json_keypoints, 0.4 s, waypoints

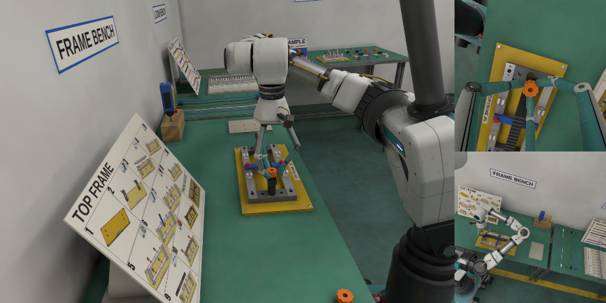R 419 -43 87, 0 -1 -100, 99 -11 0, 23, tips 0 -18 198, 15 8 199, -15 9 199. Base. Camera 447 649 510, 11 -88 -46, -99 -8 -7
{"arm": {"points": [418.8, -42.7, 207.3, 398.0, -41.1, 87.2, 440.4, -45.7, 87.4], "thumb": [0.0, -17.7, 198.2], "index": [15.5, 8.4, 198.7], "middle": [-15.3, 9.4, 198.8]}, "base": [0.0, 0.0, 0.000]}

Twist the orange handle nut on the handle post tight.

{"arm": {"points": [419.6, -44.1, 206.8, 411.6, -32.7, 86.8, 428.5, -55.1, 86.8], "thumb": [0.0, -11.3, 196.4], "index": [5.3, 4.7, 195.7], "middle": [-5.6, 0.5, 195.2]}, "base": [-0.1, 0.1, 0.000]}
